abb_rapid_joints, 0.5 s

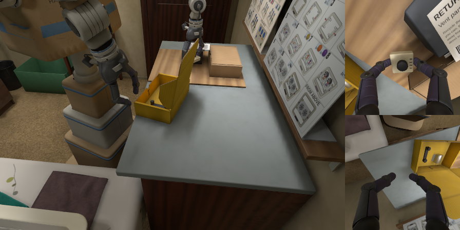R joints 108 41 -104 109 -65 10 66, 414 -205 182, 12 27 -96, -8 96 26, 29, tips 0 -23 146, 0 23 147. L joints 105 35 -125 96 -62 8 35, 412 304 81, 0 0 -100, 42 91 0, 44, tips 0 30 146, 0 -31 146. Torso joints 517. Base. Camera 727 -579 535, -32 67 -67, 90 44 1
T_ROB_R: MoveAbsJ [108.0,41.1,-104.5,108.6,-65.3,10.4,65.9], vmax, fine, tool0;
T_ROB_R: g_MoveTo 29.4;
T_ROB_R: Set_thumb [0.0,-23.3,145.9];
T_ROB_R: Set_index [0.0,22.7,146.9];
T_ROB_L: MoveAbsJ [104.9,34.9,-124.9,95.9,-62.1,8.2,35.0], vmax, fine, tool0;
T_ROB_L: g_MoveTo 44.1;
T_ROB_L: Set_thumb [0.0,30.0,145.9];
T_ROB_L: Set_index [0.0,-30.6,146.2];
Set_torso [517.0];
Set_base [0.0,0.0,0.0];

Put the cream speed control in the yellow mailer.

T_ROB_R: MoveAbsJ [107.9,41.0,-104.5,108.4,-65.3,10.4,65.8], vmax, fine, tool0;
T_ROB_R: g_MoveTo 30.0;
T_ROB_R: Set_thumb [0.0,-23.9,146.4];
T_ROB_R: Set_index [0.0,23.1,147.0];
T_ROB_L: MoveAbsJ [112.0,35.8,-122.1,98.3,-68.5,13.7,35.7], vmax, fine, tool0;
T_ROB_L: g_MoveTo 29.1;
T_ROB_L: Set_thumb [0.0,13.3,141.1];
T_ROB_L: Set_index [0.0,-5.2,138.8];
